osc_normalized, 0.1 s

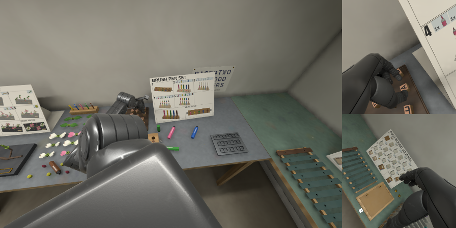R 441 -411 481, 0 0 -100, 100 0 0, 96, tips 15 -12 123, 21 106 124, 4 106 125, -13 107 122, -28 104 102. L 192 650 63, 17 -10 -98, -47 -88 1, 12, tips 15 -27 124, 15 -66 125, 7 -44 74, -10 -40 66, -21 -39 60. Base. Head 57 48. Camera 32 66 670, 37 55 -75, 83 -55 0

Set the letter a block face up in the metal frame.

[0.000, 0.000, 0.000, 0.000, 0.000, 0.000, -1.00, 0.000, 0.000, 0.000, 0.000, 0.000, 0.000, 0.000, 0.000, 0.000, 0.000, 0.000, 0.000, 0.000, 0.000, 0.000, 0.000, 0.000, 0.000, 0.000, 0.000, 0.000, 0.74, 0.000, 0.000, 0.000, 0.000, 0.000, 0.000, 0.000, 0.000, 0.000, 0.000, 0.000, 0.000, 0.000, 0.000, 0.000, 0.000, 0.000, 0.000, 0.000, 0.000]
